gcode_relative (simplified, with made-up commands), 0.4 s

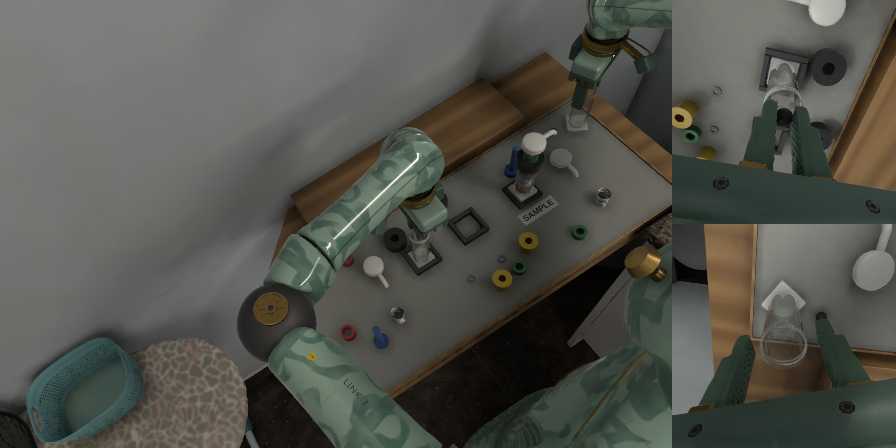R 533 -380 121, -1 0 -100, -34 94 0, 53. L 472 50 153, 1 1 -100, 100 -1 1, 14. Base. Camera 112 248 978, 48 -9 -87, -50 -84 -19

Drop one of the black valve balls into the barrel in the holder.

T1 G91 G1 X0.6 Y0.5 Z-7.6
T2 G91 G1 X-0.1 Y-1.0 Z-7.6 A0.0 B0.0 C0.0 S10.0
